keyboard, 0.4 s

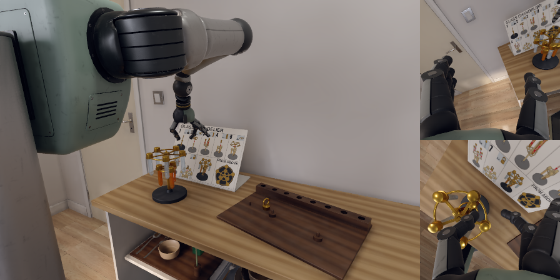R -121 276 1077, -5 94 33, 98 -2 20, 39, tips 0 -29 145, 23 102 129, 0 28 147, -23 102 129. L -614 128 1000, 49 38 78, 66 43 -62, 126, tips 0 76 145, 23 -74 147, 0 -74 147, -23 -74 147. Base. Camera 1345, -1 26 96, 100 3 0

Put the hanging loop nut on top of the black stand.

R> d79 f23 s47 k5 e8 L> d1
